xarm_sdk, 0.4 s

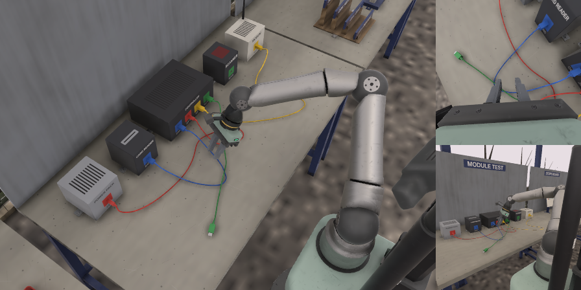R 532 -16 122, 19 40 -90, 90 -43 0, 29. Camera 73 654 1217, 34 -51 -79, -83 -56 1
arm.set_servo_cartesian([532.1, -16.3, 121.8, 180.0, -26.3, 64.6])
arm.set_gripper_position(222)

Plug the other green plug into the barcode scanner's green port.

arm.set_servo_cartesian([478.5, 68.3, 108.0, 180.3, -28.4, 88.1])
